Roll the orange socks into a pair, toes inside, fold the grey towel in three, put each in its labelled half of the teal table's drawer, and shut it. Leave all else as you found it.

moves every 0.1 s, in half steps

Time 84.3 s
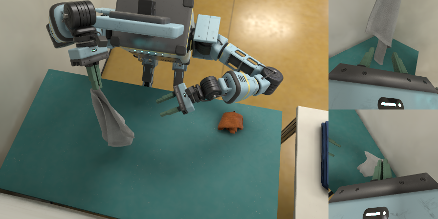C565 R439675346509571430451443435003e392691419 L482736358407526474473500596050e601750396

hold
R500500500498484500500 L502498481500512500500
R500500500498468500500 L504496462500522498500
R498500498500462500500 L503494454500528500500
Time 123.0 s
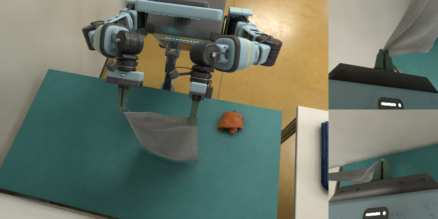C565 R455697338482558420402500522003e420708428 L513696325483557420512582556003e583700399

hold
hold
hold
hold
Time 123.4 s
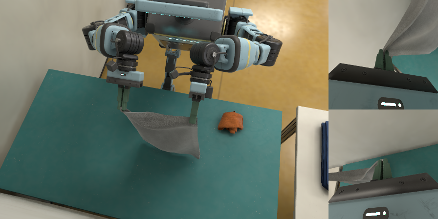C565 R455697338482558420402500522003e420708428 L513696325483557420512582556003e583700399

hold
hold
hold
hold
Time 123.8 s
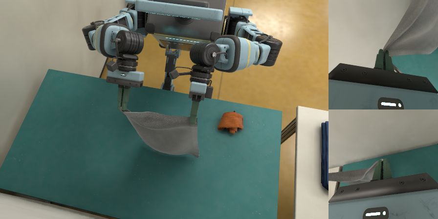C565 R455697338482558420402500522003e420708428 L513696325483557420512582556003e583700399

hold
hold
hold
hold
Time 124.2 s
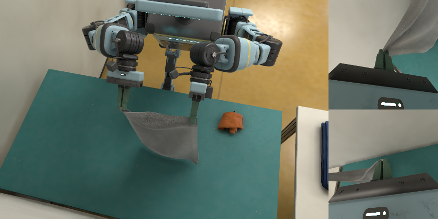C565 R455697338482558420402500522003e420708428 L513696325483557420512582556003e583700399

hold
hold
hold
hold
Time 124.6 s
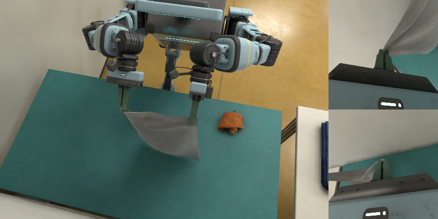C565 R455697338482558420402500522003e420708428 L513696325483557420512582556003e583700399

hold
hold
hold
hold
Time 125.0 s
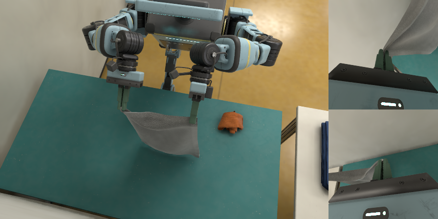C565 R455697338482558420402500522003e420708428 L513696325483557420512582556003e583700399

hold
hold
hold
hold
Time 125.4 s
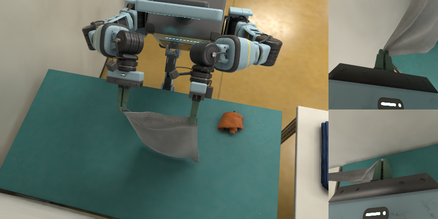C565 R455697338482558420402500522003e420708428 L513696325483557420512582556003e583700399

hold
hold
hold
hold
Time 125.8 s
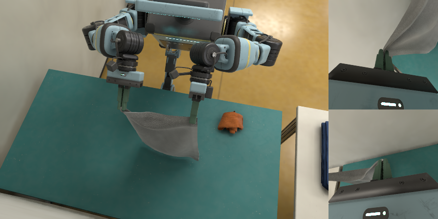C565 R455697338482558420402500522003e420708428 L513696325483557420512582556003e583700399

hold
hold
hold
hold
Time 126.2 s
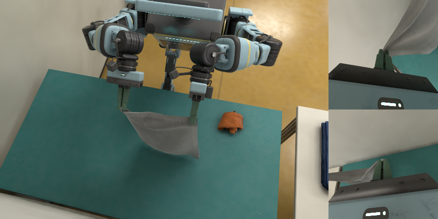C565 R455697338482558420402500522003e420708428 L513696325483557420512582556003e583700399

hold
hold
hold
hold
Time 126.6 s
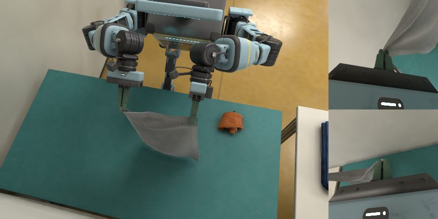C565 R455697338482558420402500522003e420708428 L513696325483557420512582556003e583700399

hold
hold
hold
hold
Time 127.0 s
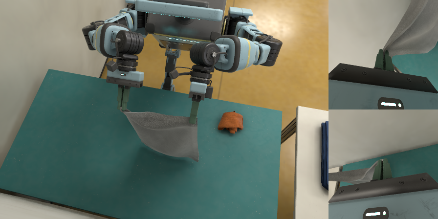C565 R455697338482558420402500522003e420708428 L513696325483557420512582556003e583700399

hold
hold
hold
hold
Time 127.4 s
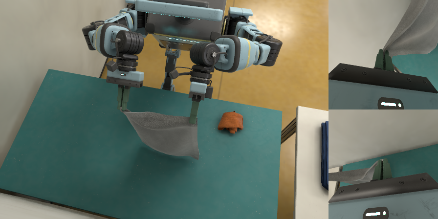C565 R455697338482558420402500522003e420708428 L513696325483557420512582556003e583700399

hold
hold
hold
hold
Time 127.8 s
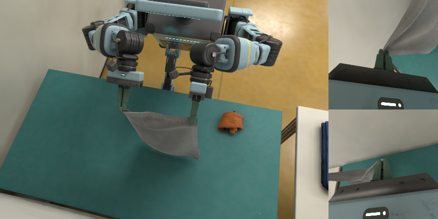C565 R455697338482558420402500522003e420708428 L513696325483557420512582556003e583700399

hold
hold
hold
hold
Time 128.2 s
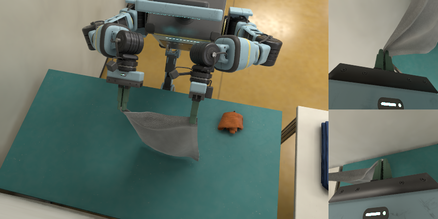C565 R455697338482558420402500522003e420708428 L513696325483557420512582556003e583700399

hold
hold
R503528534510500498500 L503532534510500498500
R506558566518500496500 L508562568518500496500
R507572580520500496500 L511574581520500496500
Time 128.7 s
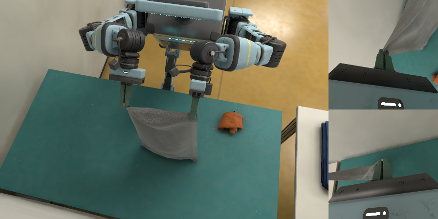C565 R456702345484562424402501521003e415710429 L513702332483562423513578561003e587702398

R511572581520500498500 L513574581520500496500e539510500
R513572581520500498500 L515576581520500496500e537510502
R515574579518500496500e463512520 L517576580519500494500
R515574579518500496500e465502526 L517576580519500494500
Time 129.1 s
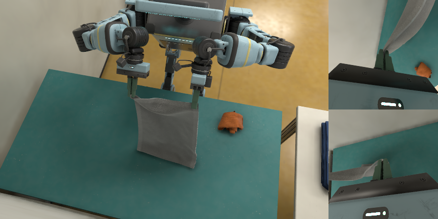C565 R459720364486573433402500521003e407715432 L517720351486573433516569571003e596705398

R515572581518502496500e467494529 L517574580518500496500
R517576580518502496500e473498524 L517576578518500496500
R518576576520500496500e479508515 L518576576520500496500
R515580570522500495500e481516508 L518580572523500495500
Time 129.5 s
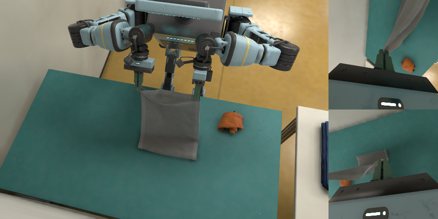C565 R462734379488580441402500521003e401715438 L520734366487580441517560578003e601708398

R514584566525500495500e484508512 L515584568525500495500
R514588565527500494500e487512507 L514588565527500494500
R513590563529500494500e487524499 L513592563531500493500
R513592559531500493500e488536492 L513592559531500493500
